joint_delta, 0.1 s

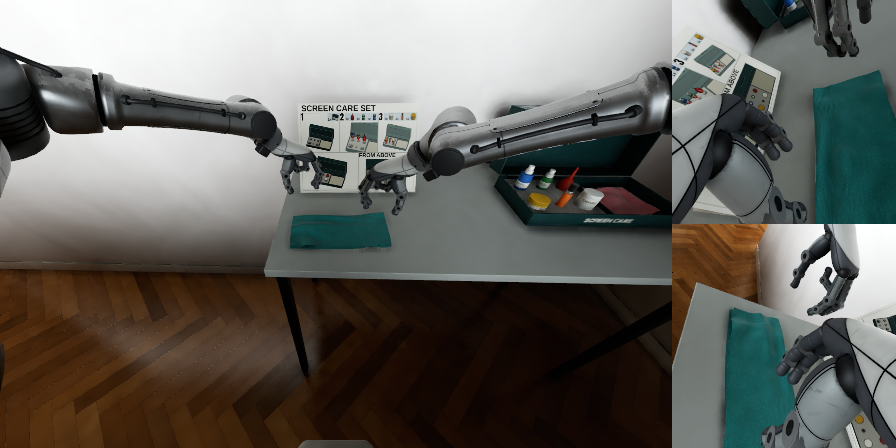R joints 108 62 -110 115 99 -25 9, 631 -114 137, 0 0 -100, 49 87 0, 56, tips 13 15 134, 25 87 136, 7 87 136, -11 44 71. L joints 101 52 -100 92 115 -35 -10, 722 92 137, 0 0 -100, -49 87 0, 55, tips 13 -15 134, 26 -87 135, 7 -86 135, -11 -43 71. Torso joints 667. Base. Head 0 42. Camera 140 0 523, 74 0 -67, 0 -100 0

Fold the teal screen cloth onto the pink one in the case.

R465473544468558480400499t500500500i500500500m500501500r500500500 L471474536469517474438501t500500500i500501500r500500500 B500500500 E500499
